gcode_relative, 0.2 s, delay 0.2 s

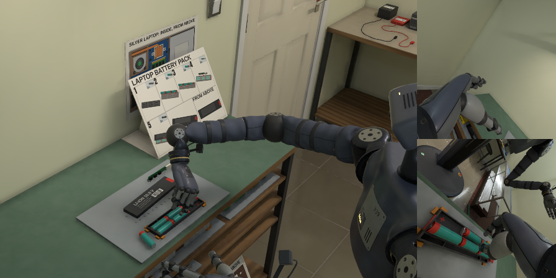R 594 -251 57, 33 31 -89, -68 74 0, 8, tips 15 30 124, 15 63 125, 6 45 72, -10 40 65, -22 40 58. L 549 205 315, 59 -79 -17, -80 -55 -23, 96, tips 15 12 123, 21 -106 124, 4 -106 125, -13 -107 122, -28 -104 102. Camera 554 958 1113, -2 -83 -55, -100 -1 7

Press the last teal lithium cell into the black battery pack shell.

T1 G91 G1 X6.4 Y7.9 Z3.3 A-2.5 B3.6 C-7.5 S9.4
T1 M100 (little) 0.8 -1.0 0.9
